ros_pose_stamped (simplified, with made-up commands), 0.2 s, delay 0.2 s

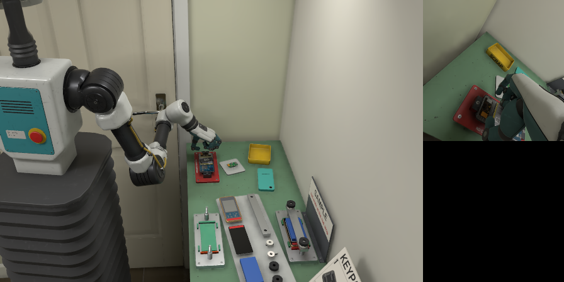R 410 -422 50, 0 0 -100, 17 -99 0, 30, tips 15 16 107, 16 78 107, 7 44 74, -10 40 65, -22 39 59. Base. Camera -948 -572 986, 83 8 -55, 10 -100 1
pose: {position: {x: 0.4104, y: -0.4223, z: 0.0496}, orientation: {x: -0.997, y: -0.083, z: -0.001, w: 0.002}}
gripper: {position: 0.0297}
thumb: {thumb_x: 0.0154, thumb_y: 0.0161, thumb_z: 0.1072}
index: {index_x: 0.0160, index_y: 0.0780, index_z: 0.1074}
middle: {middle_x: 0.0065, middle_y: 0.0435, middle_z: 0.0743}
ring: {ring_x: -0.0097, ring_y: 0.0399, ring_z: 0.0654}
little: {little_x: -0.0217, little_y: 0.0392, little_z: 0.0593}
base: {forward: 0.0000, left: 0.0000, turn_left: 0.000}

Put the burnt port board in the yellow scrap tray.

pose: {position: {x: 0.4102, y: -0.4216, z: 0.0284}, orientation: {x: -0.997, y: -0.083, z: -0.001, w: -0.002}}
gripper: {position: 0.0299}
thumb: {thumb_x: 0.0153, thumb_y: 0.0158, thumb_z: 0.1072}
index: {index_x: 0.0161, index_y: 0.0782, index_z: 0.1072}
middle: {middle_x: 0.0065, middle_y: 0.0435, middle_z: 0.0745}
ring: {ring_x: -0.0097, ring_y: 0.0399, ring_z: 0.0657}
little: {little_x: -0.0215, little_y: 0.0392, little_z: 0.0596}
